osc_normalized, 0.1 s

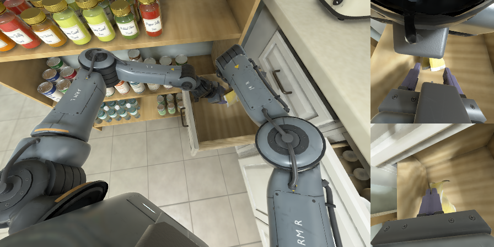R 706 -16 661, 55 -34 -77, -75 -61 -27, 3. L 642 52 610, 57 -46 -68, -78 -57 -27, 60. Base. Head 31 69. Camera 208 29 1184, 31 19 -93, 52 -85 0

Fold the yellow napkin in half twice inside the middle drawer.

[0.000, 0.000, 0.000, 0.000, 0.000, 0.000, 1.00, 0.002, 0.001, 0.001, 0.020, 0.013, -0.075, -0.60, 0.000, 0.000, 0.000, 0.000, 0.000]
